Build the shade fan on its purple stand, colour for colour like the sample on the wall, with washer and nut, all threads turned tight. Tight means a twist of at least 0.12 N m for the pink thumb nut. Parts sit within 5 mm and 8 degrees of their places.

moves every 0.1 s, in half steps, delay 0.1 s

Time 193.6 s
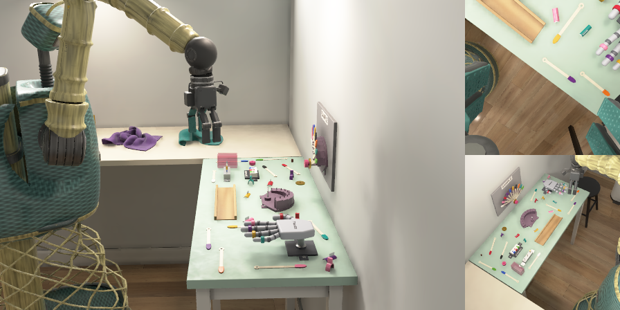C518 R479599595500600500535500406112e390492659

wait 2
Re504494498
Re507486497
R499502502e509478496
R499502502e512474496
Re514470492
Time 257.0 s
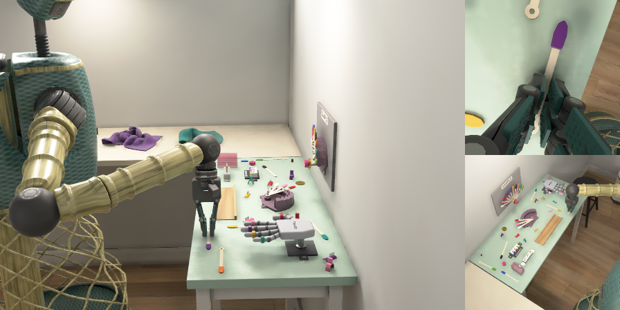C518 R480664585501598483400500497008e383622525

R512430515500490500500e528456496
R529410532500478500500
R556428561499454502500
R579462585499432502500
R590488597500414500500
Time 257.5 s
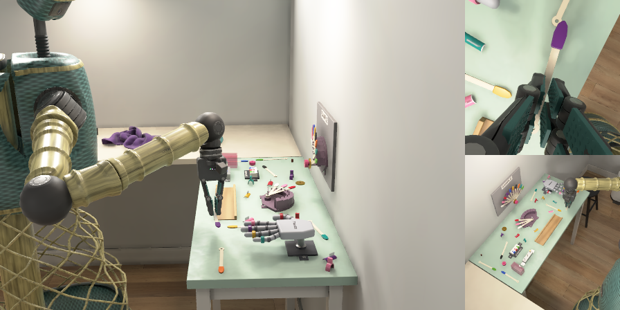C518 R489648593504599484404500472008e399607526

R593496601500404500500
R592498598501398498500
R593500596501396498500
R593502596501394498500
R593502596501398498500
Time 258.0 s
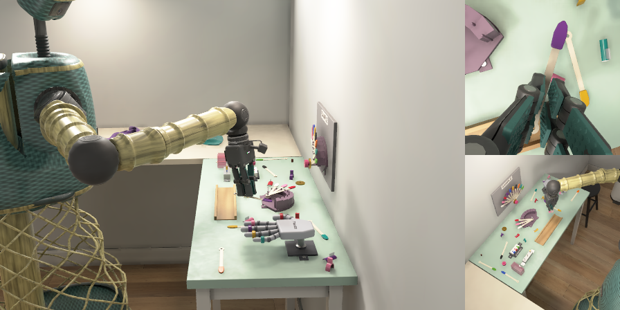C518 R514647619515599493463499407008e426588537

R585500591501412498500
R577498581501426498500
R563500565503444499500
R548506551503460499500
R530510531501476498500
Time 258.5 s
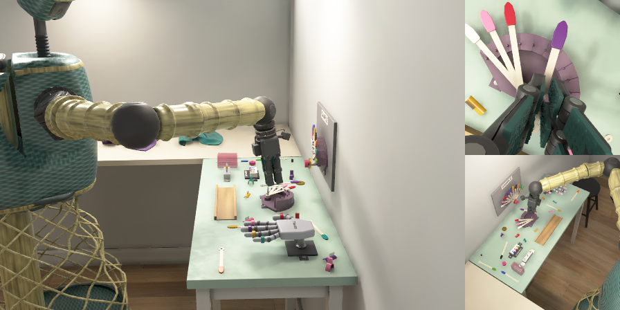C518 R534647640515599505530500405008e445575551

R515512517501488498500
R504508505501496498500
R500502500
hold
hold
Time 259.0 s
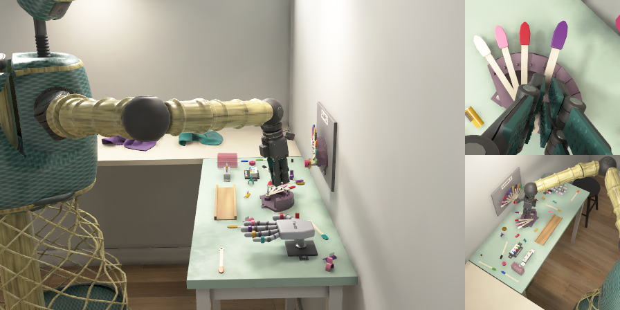C518 R537649643516599507538500407008e447574553

R495502511
R491504518
R491506518
R494504513
R496504507
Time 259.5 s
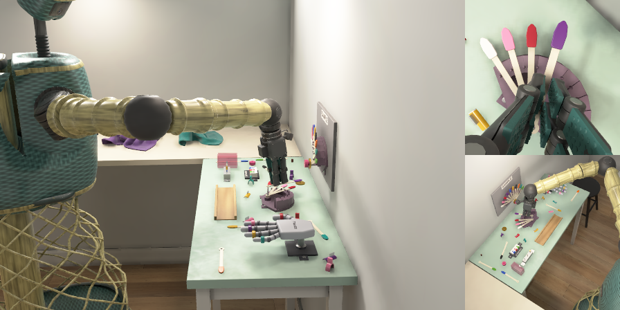C518 R536651646516599506538500407008e448574554

R498504503
R500504500
hold
R498500499
R497500501
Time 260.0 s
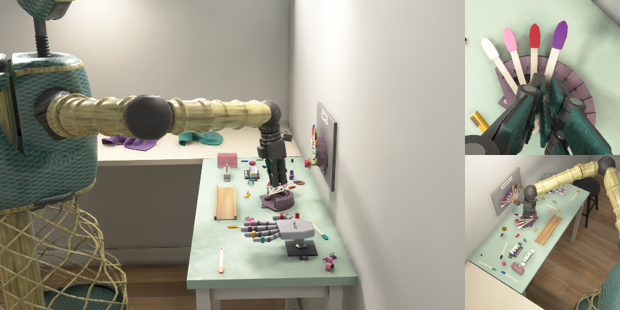C518 R536652647516599507538500407008e448574554

R498502503
hold
R502500504
R503500502
hold
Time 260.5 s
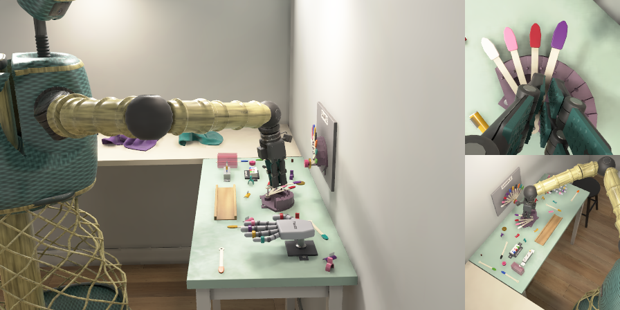C518 R536652647516599506538500407008e448574555

hold
hold
R499500502501500494500
R496500500505500489500
R496500500507500485500
